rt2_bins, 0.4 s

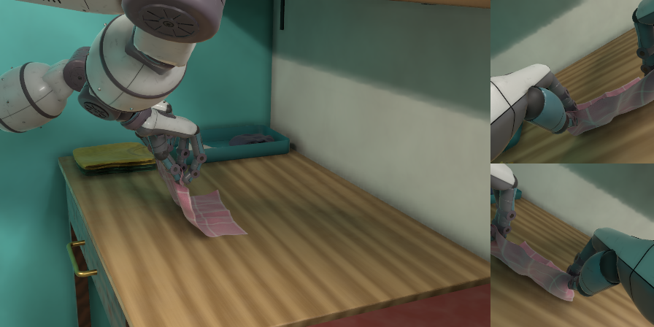R 535 33 134, 17 13 -98, 97 15 19, 0, tips 17 53 153, 30 60 154, 5 66 155. L 527 212 132, 20 -10 -98, -98 -2 -19, 0, tips 19 -52 153, 29 -63 154, 9 -65 156. Base. Camera 288 -1158 543, 30 91 -30, 95 -31 1

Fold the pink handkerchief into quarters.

0 89 125 105 128 124 128 254 128 128 128 128 128 128 128 128 128 91 125 104 128 125 130 255 128 128 128 128 128 128 128 128 128 128 128 128
